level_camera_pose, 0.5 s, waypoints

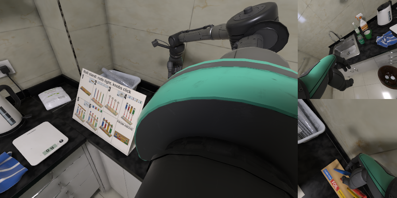R 123 409 686, -8 94 -33, 23 34 91, 11, tips 15 29 124, 15 65 125, 6 44 70, -10 41 62, -21 40 58. L -470 252 -184, 1 100 -1, 95 -1 -32, 30, tips 15 -24 125, 24 -69 126, 6 -69 126, -10 -41 66, -21 -39 59. Base. Head -63 38. Camera 1433, 2 63 78, 100 -2 0
R531602422492594467523534591011t500500500i500500500m500500500r500500500l500500500 L382563204501600499595499468030t500500500i500500500m500500500r500500500l500500500 B500500500 E500500

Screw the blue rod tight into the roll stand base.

R530602421528594479425534557011i500499500m500500504r500500503l500500501 Li500501500l500500499
